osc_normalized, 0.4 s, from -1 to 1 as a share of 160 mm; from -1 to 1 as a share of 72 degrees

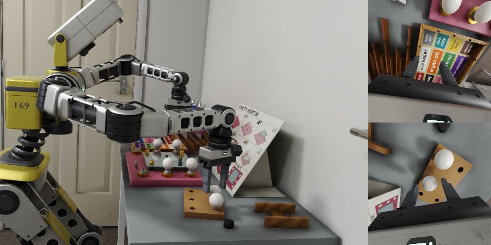R 517 -351 63, 0 0 -100, -87 -50 0, 58. L 499 229 123, -1 0 -100, -100 -2 1, 52. Base. Camera 205 -1303 430, 21 96 -18, 98 -19 8

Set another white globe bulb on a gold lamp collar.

[0.004, 0.004, -0.081, 0.000, 0.000, 0.000, -0.05, 0.000, 0.000, 0.000, 0.000, 0.000, 0.000, 0.06, 0.000, 0.000, 0.000]
